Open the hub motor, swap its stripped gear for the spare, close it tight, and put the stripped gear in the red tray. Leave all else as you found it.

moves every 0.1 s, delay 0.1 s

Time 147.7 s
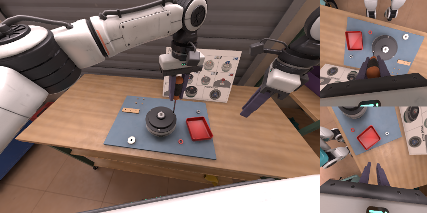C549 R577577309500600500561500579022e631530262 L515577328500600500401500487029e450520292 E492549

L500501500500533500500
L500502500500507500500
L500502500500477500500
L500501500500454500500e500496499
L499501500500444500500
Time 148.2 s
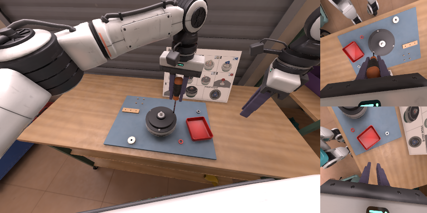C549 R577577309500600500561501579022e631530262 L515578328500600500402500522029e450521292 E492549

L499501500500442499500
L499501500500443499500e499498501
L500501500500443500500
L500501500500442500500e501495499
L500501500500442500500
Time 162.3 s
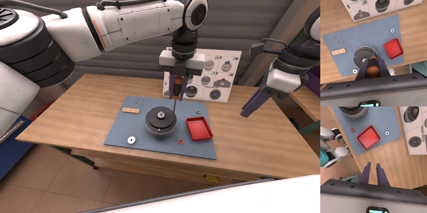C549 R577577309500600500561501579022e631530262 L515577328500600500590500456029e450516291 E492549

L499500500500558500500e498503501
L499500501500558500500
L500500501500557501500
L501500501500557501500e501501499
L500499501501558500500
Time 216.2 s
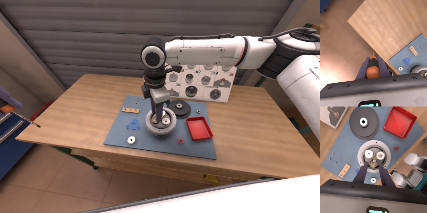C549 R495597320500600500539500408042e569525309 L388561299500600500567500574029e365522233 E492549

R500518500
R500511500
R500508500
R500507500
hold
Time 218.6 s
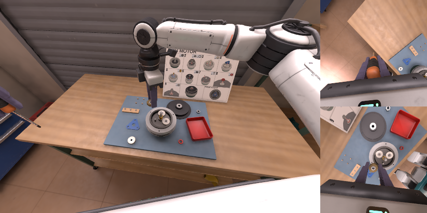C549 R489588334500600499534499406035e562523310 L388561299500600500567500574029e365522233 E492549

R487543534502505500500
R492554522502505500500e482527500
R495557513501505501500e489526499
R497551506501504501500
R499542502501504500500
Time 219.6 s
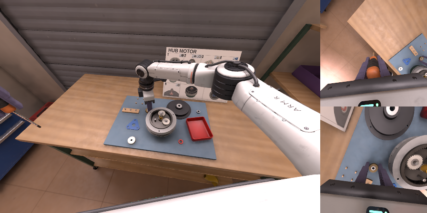C549 R484623348500600500521500402035e546542309 L388561299500600500567500574029e365522233 E492549

hold
R500501500500500500513
hold
hold
hold
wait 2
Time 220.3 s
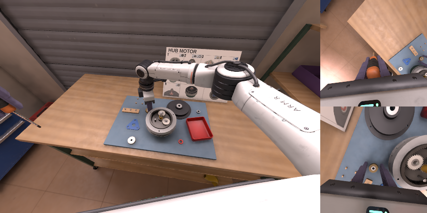C549 R484623348500600500521500402048e547542309 L388561299500600500567500574029e365522233 E492549

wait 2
R500485500500499500500
R500469500500497500500
R500454498500493500500
R499447495500490500500e504469501
R495447486500489500500
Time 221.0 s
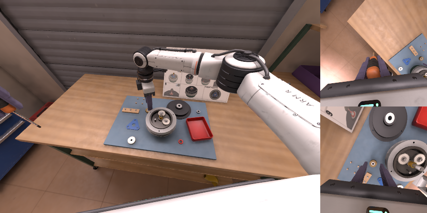C549 R483607347500600500529500404048e548536310 L388561299500600500567500574029e365522233 E492549

R491454475500488500500
R485473460499487500500
R480491449499488499500
R477499444500488499500
R478502444500488500500e488497498
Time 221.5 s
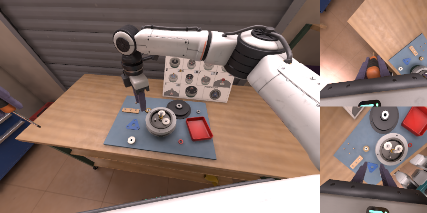C549 R476591327500600501550501413048e549525309 L388561299500600500567500574029e365522233 E492549

R480509447499488500500e487501498
R482520453499488500500e485508498
R487538468499488500500e488519499
R494550484499488500500e492526500
R498547494499490500500e495524500
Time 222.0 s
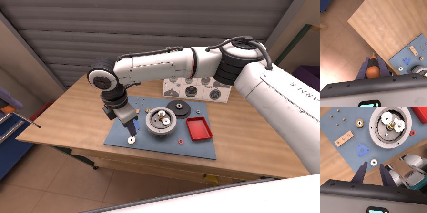C549 R467604304500600501569500428048e542528309 L388562299500600500567500574029e365522233 E492549

R499536498499493500500e496519499
R499519500
R500505501500499501500
hold
hold
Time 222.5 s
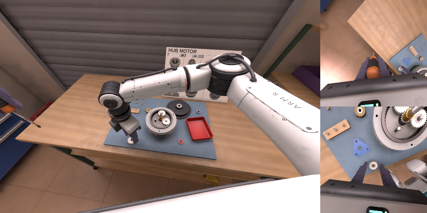C549 R466617303500600500575500434048e540536308 L388561299500600500567500574029e365522233 E492549

hold
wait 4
R500508500
R500516500
R500515500
R500509500
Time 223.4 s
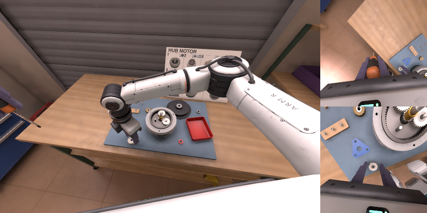C549 R466620303500600500575500434048e540539308 L388561299500600500567500574029e365522233 E492549

R500504500
hold
hold
R500500500500500500460
R500500500500500500460
R500500500500500500460
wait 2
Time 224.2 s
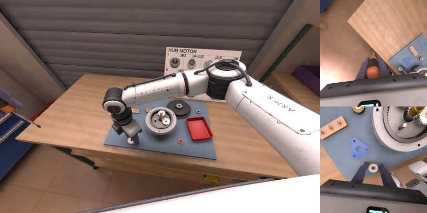C549 R466622303500600500575500434048e540540308 L388561299500600500567500574029e365522233 E492549

R500500500500500500466
hold
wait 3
R501485500500503500500
R501468501500506500500
R503456502500508500500e505474502 Le500500500
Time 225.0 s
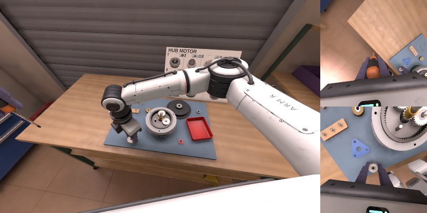C549 R466616303499600500572500431034e541537308 L388561299500600500567500574029e365522233 E492549

R506451503500511500500
R512449506500512499500
R519453510500512499500
R529464516500512500500
R538477522499512500500
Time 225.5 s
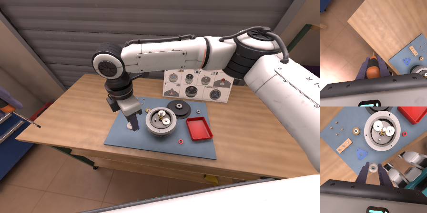C549 R473592307499600501557501418034e547525309 L388561299500600500567500574029e365522233 E492549

R543490525499512499500e541492500
R543501525500511499500
R532511518500509499500
R520519511500506499500
R509524505
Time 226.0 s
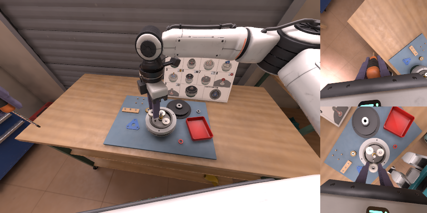C549 R493590319500600500539500408034e567522309 L388561299500600500567500574029e365522233 E492549

R502522502
R500513500
R500504500
hold
hold
hold
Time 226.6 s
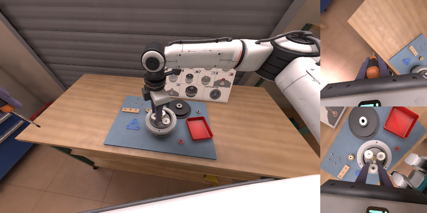C549 R495598320500600500539500408034e569527310 L388561299500600500567500574029e365522233 E492549

hold
R500500500
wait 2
R500506500
R500512500
R500509500
hold
R500500500
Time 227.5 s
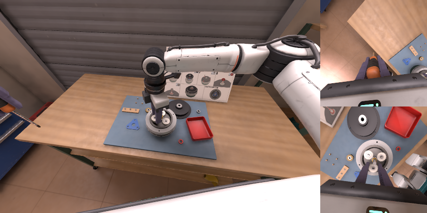C549 R495601320500600500539500408034e569528310 L388561299500600500567500574029e365522233 E492549

hold
R500501500
R500506500
R500511500
R500510500
R500507500
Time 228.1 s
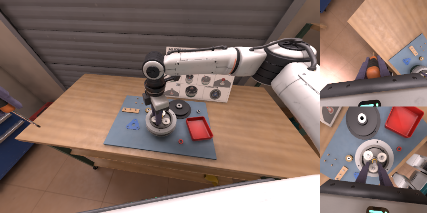C549 R495605320500600500539500408034e569530310 L388561299500600500567500574029e365522233 E492549

hold
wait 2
R500501500500500500510
R500501500500500500508
hold
hold
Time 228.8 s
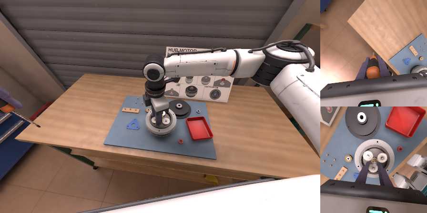C549 R495606320500600500539500408042e569531310 L388561299500600500567500574029e365522233 E492549

hold
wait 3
R500486500
R500473500
R500468500e502480498
R497468500500498500500e499481498
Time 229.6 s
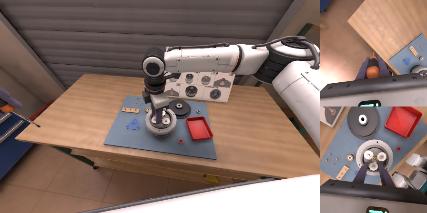C549 R495600320500600500539500408042e569528310 L388561299500600500567500574029e365522233 E492549

R484473502500486500500
R468481503499472500536
R453491504500461500500
R446503505500455500500
R450521505501452500500e448513496
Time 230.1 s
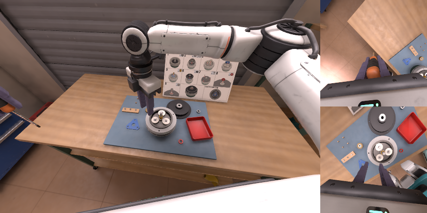C549 R482587321499600500570500429046e556523310 L388561299500600500567500574029e365522233 E492549

R459538504501452500500e457521494
R473551503501452501500e472527495
R484556502501453501500e485530496 Le500502500
R493548502501461501500e494527497
R498536501501472501500e498519498
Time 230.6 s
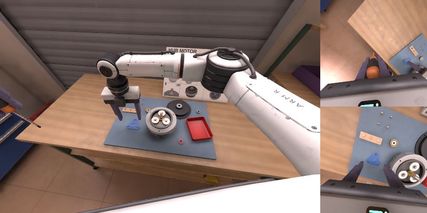C549 R463609323501600499599500513078e536535307 L388561299500600500567500574029e365522233 E492549

R500520501501485501500e499509500
R500507500
hold
hold
hold
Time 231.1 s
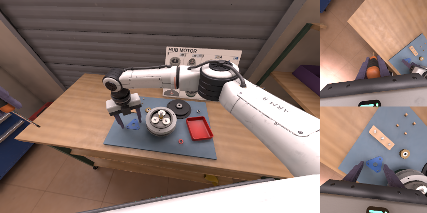C549 R462618323500600500592500539078e535540306 L388561299500600500567500574029e365522233 E492549

hold
hold
R500500500
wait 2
R500506500
R500511500
R500510501
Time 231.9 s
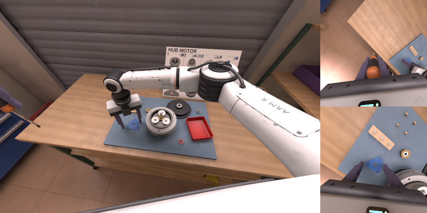C549 R462620323500600500592500538078e535540306 L388561299500600500567500574029e365522233 E492549

R500506501
R500503499
R500501499
hold
R500500500500500500460
R500500500500500500460
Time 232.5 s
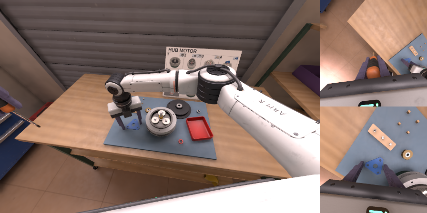C549 R462622323500600500592500538078e535542306 L388561299500600500567500574029e365522233 E492549

R500500500500500500460
R500500500500500500460
R500500500500500500490
R500500500500500500490
R500500500500500500490
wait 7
R501484500
R502467500
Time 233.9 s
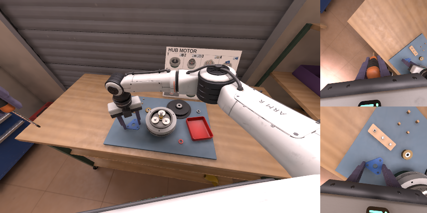C549 R462622323500600500592500538064e535542306 L388561299500600500567500574029e365522233 E492549

R504455500
R508449499e509471503
R516448499e517469504
R525453499
R536465498
